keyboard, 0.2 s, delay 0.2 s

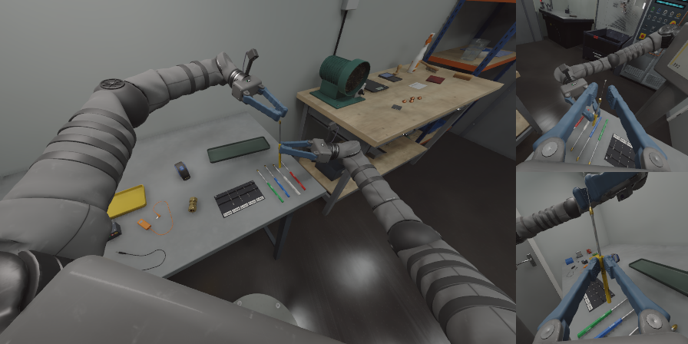R 89 398 481, -99 -11 -1, -3 13 99, 8. L 67 272 495, 74 31 -60, -62 -4 -78, 19. Camera 575, 0 74 67, 100 0 0

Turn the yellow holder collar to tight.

R> x2 L> d1 f3 i5 j6
